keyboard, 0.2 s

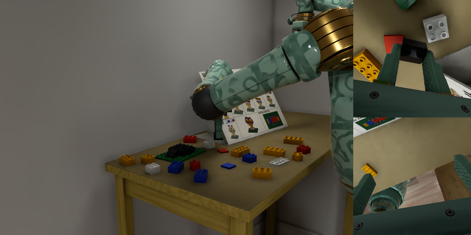R 535 0 1380, 0 100 0, 81 0 58, 110. L 140 276 1091, 0 100 0, 2 0 100, 30. Base. Camera 1134, 0 19 98, 100 2 0

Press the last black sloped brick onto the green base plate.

L> a16 r2 s2 q9 x30
